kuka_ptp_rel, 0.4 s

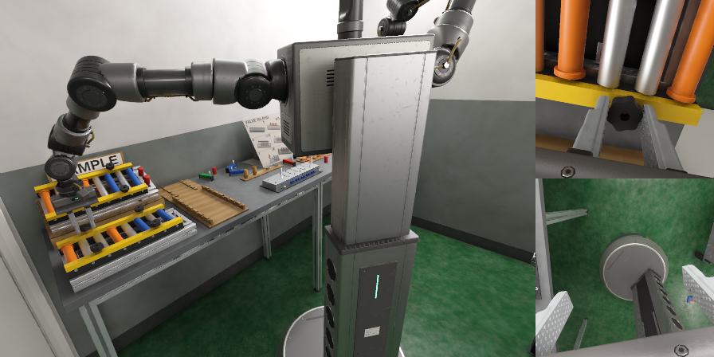R joints 170 33 -147 144 -44 37 -138, 317 -283 423, 0 0 -100, -62 -78 0, 110. L joints 26 99 -82 65 -39 28 103, 149 829 101, 0 0 -100, -54 84 0, 30. Torso joints 807. Base. Camera -682 345 525, 92 -13 -38, -17 -98 -7

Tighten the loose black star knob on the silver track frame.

L: PTP_REL {A1 -10.36, A2 0.63, A3 5.67, A4 0.76, A5 5.21, A6 1.83, A7 -43.99}
L: GRIP(0.0)
